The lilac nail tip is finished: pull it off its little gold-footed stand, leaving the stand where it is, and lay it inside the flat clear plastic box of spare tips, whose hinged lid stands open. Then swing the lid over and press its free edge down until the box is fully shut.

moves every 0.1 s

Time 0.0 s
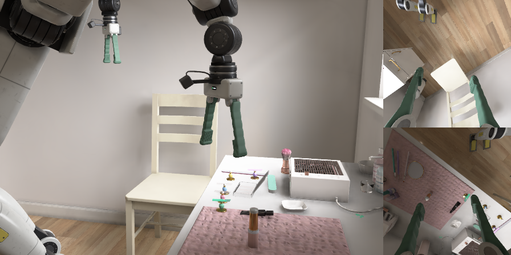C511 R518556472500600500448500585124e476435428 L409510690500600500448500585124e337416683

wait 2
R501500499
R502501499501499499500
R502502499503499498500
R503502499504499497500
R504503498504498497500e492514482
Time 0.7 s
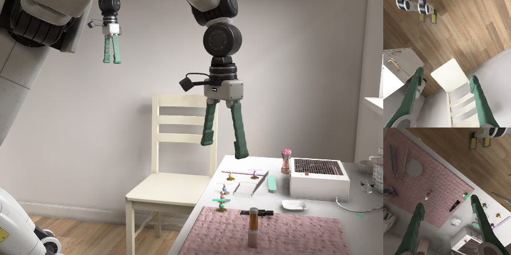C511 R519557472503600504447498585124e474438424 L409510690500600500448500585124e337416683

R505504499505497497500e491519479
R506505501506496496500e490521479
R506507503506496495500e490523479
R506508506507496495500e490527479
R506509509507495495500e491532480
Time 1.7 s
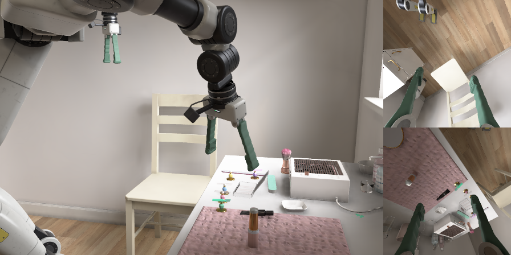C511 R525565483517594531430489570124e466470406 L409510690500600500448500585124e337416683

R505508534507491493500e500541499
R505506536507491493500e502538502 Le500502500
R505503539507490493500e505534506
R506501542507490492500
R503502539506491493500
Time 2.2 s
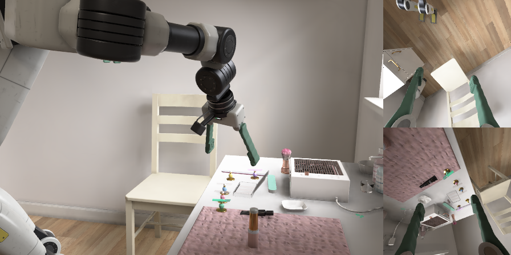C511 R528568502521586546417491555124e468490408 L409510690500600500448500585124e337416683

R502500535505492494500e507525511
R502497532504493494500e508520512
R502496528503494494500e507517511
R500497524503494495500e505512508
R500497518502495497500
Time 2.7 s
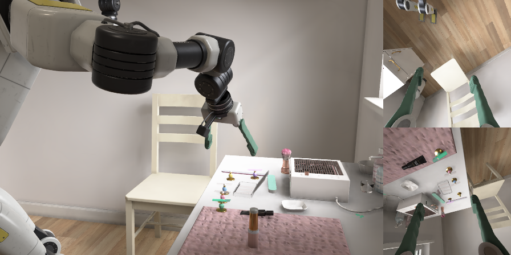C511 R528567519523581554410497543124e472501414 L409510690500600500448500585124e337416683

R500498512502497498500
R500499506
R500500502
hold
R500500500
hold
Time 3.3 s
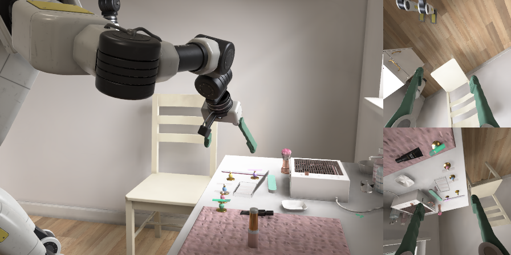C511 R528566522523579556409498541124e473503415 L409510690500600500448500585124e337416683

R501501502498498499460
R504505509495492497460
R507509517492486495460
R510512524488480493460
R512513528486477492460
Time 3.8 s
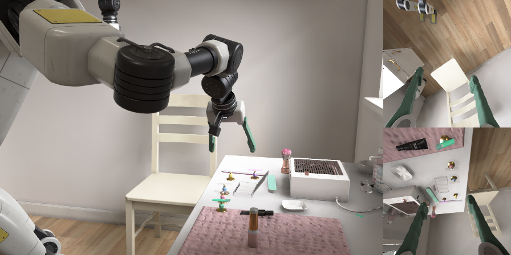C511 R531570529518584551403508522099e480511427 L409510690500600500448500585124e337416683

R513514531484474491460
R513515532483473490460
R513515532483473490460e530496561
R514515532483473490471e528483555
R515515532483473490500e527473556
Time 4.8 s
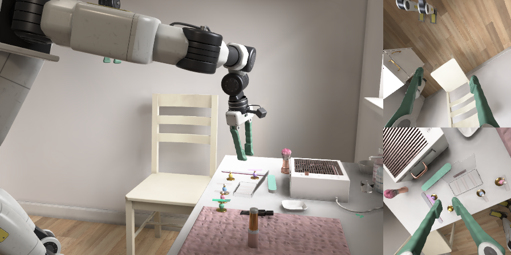C511 R546586563518598511443519420027e504496490 L409510690500600500448500585124e337416683

R515515533484472489500
R514515533484473490500
R512514528487478491500
R508511521490483493500
R504506512495490496500
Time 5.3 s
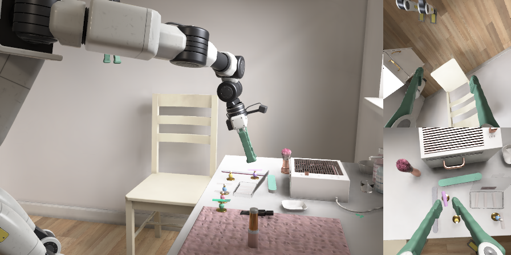C511 R554593578532595496485501401027e498495520 L409510690500600500448500585124e337416683

hold
R500502500
hold
R500502501500500500500
R502505501
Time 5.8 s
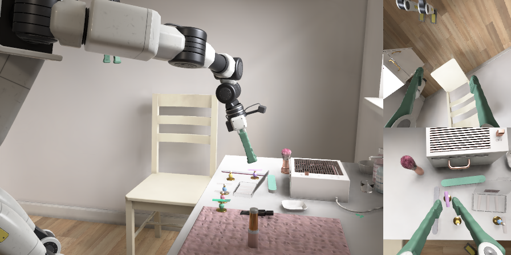C511 R554593579534594496488500401027e497495522 L409510690500600500448500585124e337417683

R504510500
R507517500
R508521500500499500500
R507520500
R506515500
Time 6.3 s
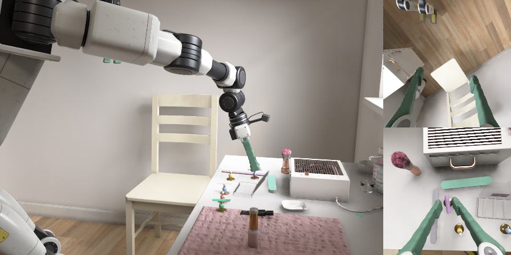C511 R557602579533594496489500401027e493501527 L409510690500600500448500585124e337416683

R504509501
R502504500
R500502500
hold
hold
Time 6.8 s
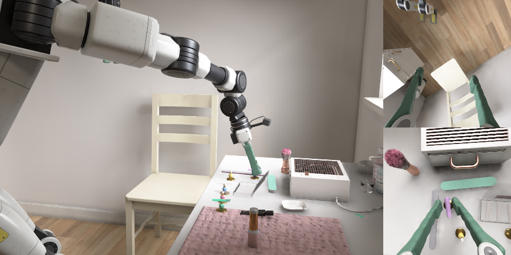C511 R558605579534594496489500401027e492502529 L409510690500600500448500585124e337416683

R500500500500500500482
hold
hold
hold
hold
hold
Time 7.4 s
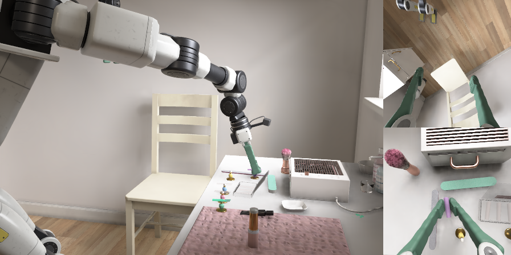C511 R558605579534594496489500401012e492502529 L409510690500600500448500585124e337417683

R500501500500500499500
R501501500499500496500
R501502500499500493500
R501502499499500491500
R501503499499500491500
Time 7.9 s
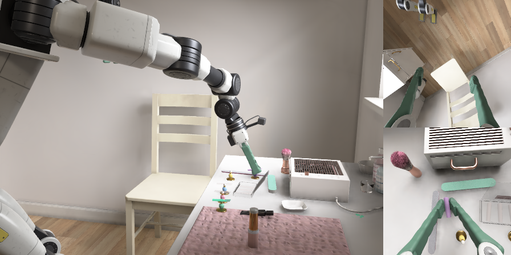C511 R559604579544590495489500401012e493503525 L409510690500600500448500585124e337417683

R501503499499500491500
R501503499499500491500
R500501499
R500497499
R500490499501501504500
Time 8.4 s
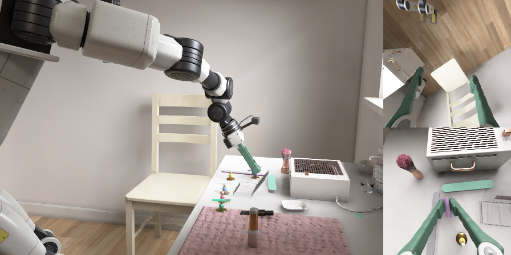C511 R559604579552585494489500401011e495503522 L409510690500600500448500585124e337417683

R499483500501501508500
R499481500501500509500
R499484500501500508500
R500491499500500506500
hold
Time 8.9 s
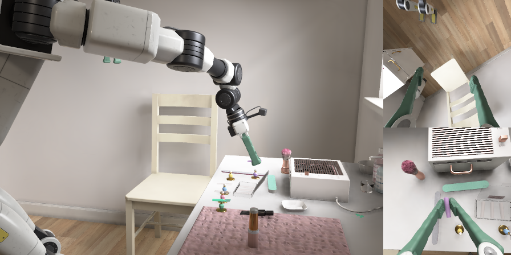C511 R558596579540591495489500401011e496498522 L409510690500600500448500585124e337416683

R500499500
hold
R500499500500499500500
R498497495499494502500
R495495489498487505500
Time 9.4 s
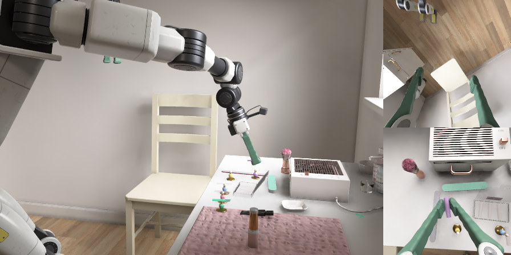C511 R558595577539592497495498400011e497497521 L409510690500600500448500585124e337417683

R491495479497480508500
R487496471496474510500e516485458
R486498467495471511500
R485499467495471511500
R485501467495471512500
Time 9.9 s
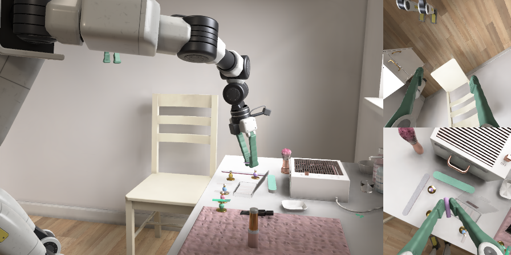C511 R551594562522598504544494410011e504490501 L409510690500600500448500585124e337417683

R485501467495471512500
R486505469495472512500
R488508473495472511500
R491513481496477509500
R495515490497485506500
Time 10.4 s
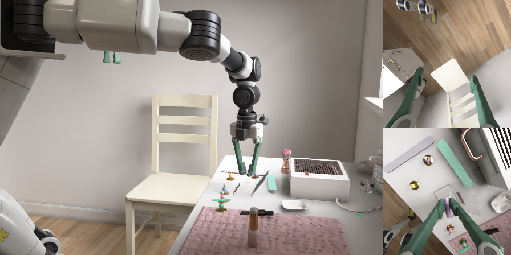C511 R545598548502600501581499441011e505488494 L409510690500600500448500585124e337417683

R498511497498492504500
hold
R500500500500500500500
hold
hold
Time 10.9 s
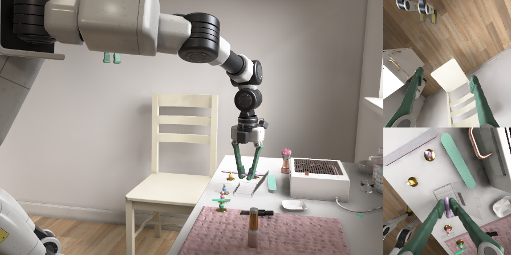C511 R544600548500600500583500445011e505490497 L409510690500600500448500585124e337416683

R500507500
R500514500
R500517500500499500500
R500515500
R500510500
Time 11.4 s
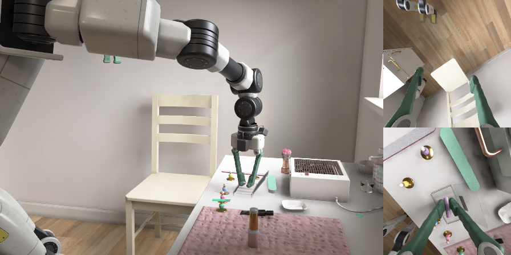C511 R544607548500600500584500445011e504494498 L409510690500600500448500585124e337417683

R499505500500500500505
hold
hold
R501500500
R501499500
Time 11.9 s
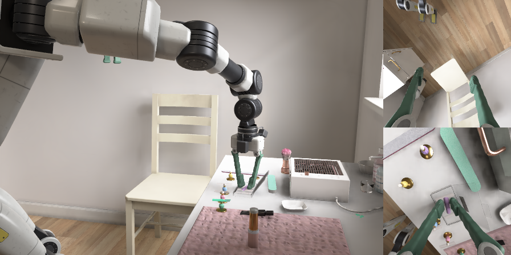C511 R544607548500600500584500445017e504495499 L409510690500600500448500585124e337416683

R500492500500501500500
R500485500500503500500
R502481499500510500500
R502481499500516500483
R503480498500519500500
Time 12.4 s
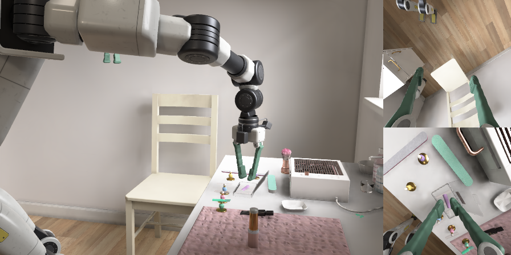C511 R545599548500600500573500432017e505491496 L409510690500600500448500585124e337416683

R504482498500519500500
R505483498500519500500
R505484497500520500500e502488499
R507487496500520500500e502486502
R509490495500519500500
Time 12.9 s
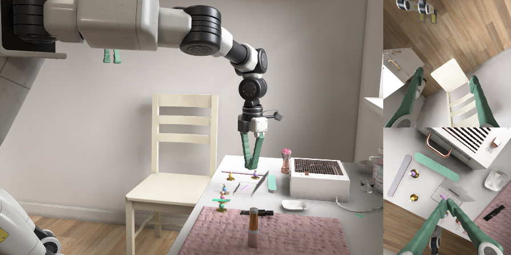C511 R548591546500600500544500410000e505486494 L409510690500600500448500585124e337416683

R511494495500519500500
R513497493500519500500e501497506
R515499493500519500500e500497508
R516499493500519500500
R515501492500520500500
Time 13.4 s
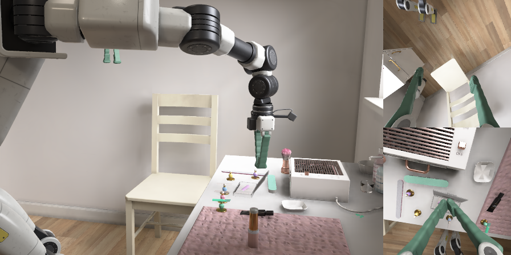C511 R555589543500600500513500401000e505485497 L409510690500600500448500585124e337416683

R516501491499520500500
R516501492500519500500
R515501493500519500500
R514501492500518500500
R513501494499515500500 L500500500
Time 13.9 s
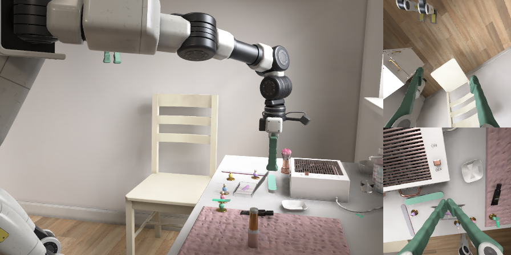C511 R564590538499600501474500404000e503489505 L409510690500600500448500585124e337416683

R509501496499509499500e496504515
hold
hold
R500500500500500500500
hold
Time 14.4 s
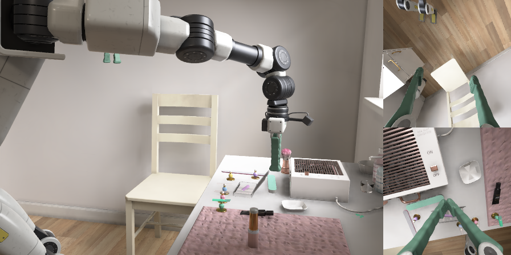C511 R565590537500600500469500405000e502490509 L409510690500600500448500585124e337416683

hold
R500509500
R499516500
R493513502
R488505504e508492473
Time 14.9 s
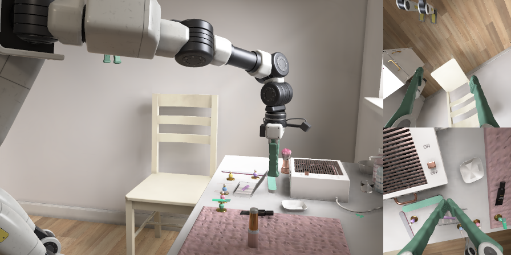C511 R564595538500600500468500405000e502493510 L409510690500600500448500585124e337417683

R482498506
R478495507
R477495508
R476498508
R476503508
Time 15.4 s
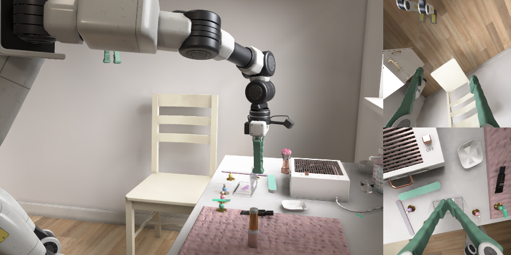C511 R552593542501600500469500405000e505488495 L409510690500600500448500585124e337416683

R477507508
R479512507
R481515506
R484518505
R487518504
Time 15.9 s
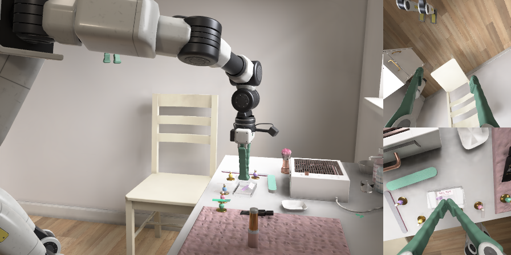C511 R542601545500600500469500405000e505492491 L409510690500600500448500585124e337416683

R491516503
R495514502
R498511501
R499510500
R500506500
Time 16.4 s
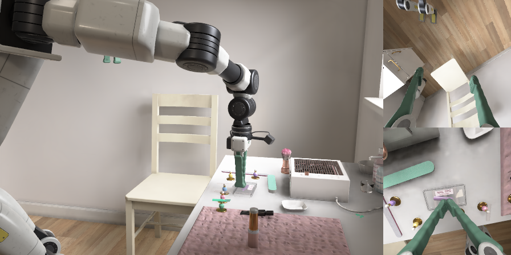C511 R539606546500600500469500405000e504496492 L409510690500600500448500585124e337416683

hold
hold
R500497500
R499487501500500500540
R496471502500500500540
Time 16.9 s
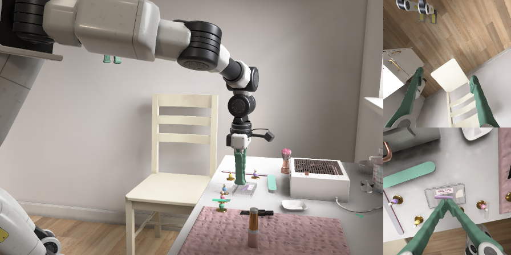C511 R539602546500600500469500405000e505495491 L409510690500600500448500585124e337416683

R492459502500500500540e505470491
R490454503500500500540e505460494
R488457504500500501540e503457498
R491466503500500501540e501464499
R494478501499500501535e499477500
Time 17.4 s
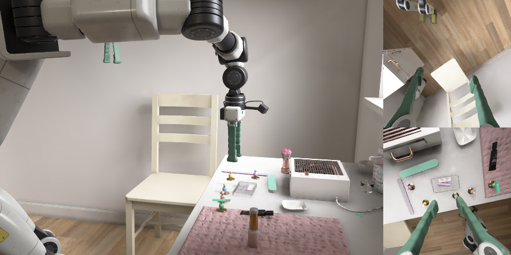C511 R534583548501600501469501405050e506476487 L409510690500600500448500585124e337416683

R497489500
hold
hold
hold
hold
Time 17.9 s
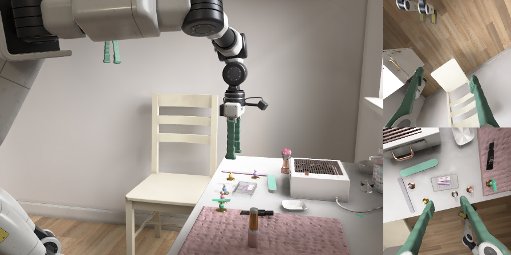C511 R534580548500600500469500405070e506474488 L409510690500600500448500585124e337416683

hold
hold
hold
hold
hold
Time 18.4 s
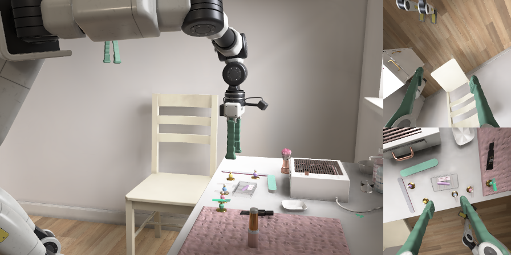C511 R534580548500600500469500405070e506474488 L409510690500600500448500585124e337416683

done
